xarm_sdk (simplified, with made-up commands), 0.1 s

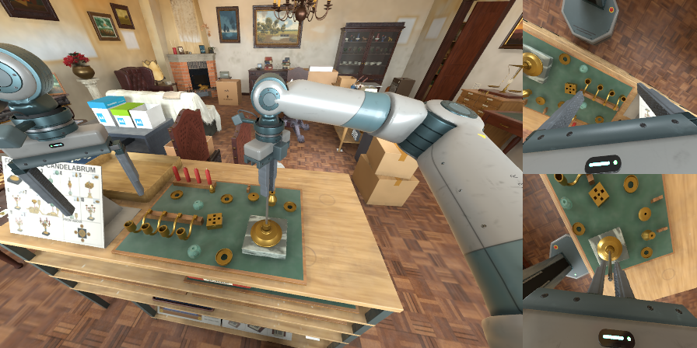R 521 3 1101, 0 -1 -100, 81 -58 1, 18. L 419 384 1149, 0 0 -100, -50 87 0, 128. Base. Camera 142 6 1444, 80 3 -60, 4 -100 0
right.set_servo_cartesian([521.3, 3.3, 1100.5, 179.7, 0.2, 54.5])
right.set_gripper_position(123)
left.set_servo_cartesian([419.0, 384.0, 1148.6, -179.9, -0.2, -150.1])
left.set_gripper_position(850)
base.move(0.0, 0.0, 0.0)

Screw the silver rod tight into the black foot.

right.set_servo_cartesian([521.3, 3.4, 1100.6, 179.7, 0.2, 55.6])
left.set_servo_cartesian([419.1, 383.9, 1148.6, -179.9, -0.2, -150.1])
base.move(0.0, 0.2, 0.0)
